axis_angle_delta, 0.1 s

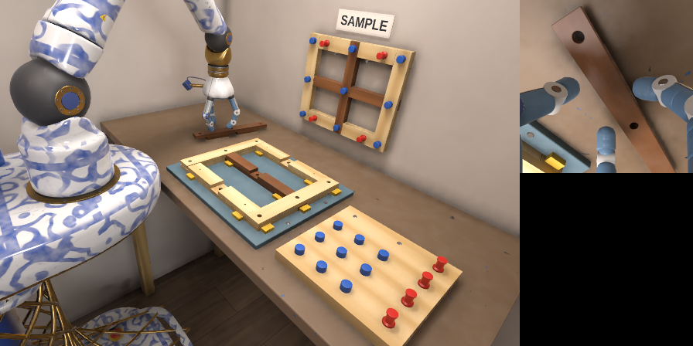R 497 160 896, 0 1 -100, 94 35 0, 51, tips 0 -34 147, 29 17 147, -29 17 147. Base. Camera -25 -615 1276, 58 63 -51, 76 -65 6

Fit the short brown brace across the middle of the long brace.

position: 0.0 0.1 -0.2; rotation: -0.81 0.11 -0.57 0.9; gripper: 5.2; thumb: 0.0 0.0 0.0; index: 0.0 0.0 0.0; middle: 0.0 0.0 0.0
base: 0.0 0.0 0.0
